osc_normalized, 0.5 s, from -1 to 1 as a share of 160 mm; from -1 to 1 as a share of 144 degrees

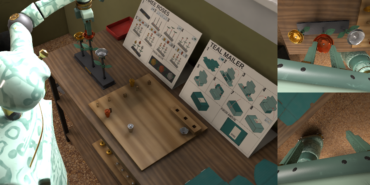R 521 -355 226, 0 0 -100, 0 -100 0, 110. L 284 671 248, 1 -1 -100, 19 -98 1, 33. Base. Camera 312 -566 1127, 11 67 -73, 99 -17 -1

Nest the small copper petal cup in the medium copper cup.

[0.000, 0.000, 0.000, 0.000, 0.000, 0.000, -1.00, 0.000, 0.002, -0.048, 0.000, 0.000, 0.000, 1.00, 0.000, 0.000, 0.000]
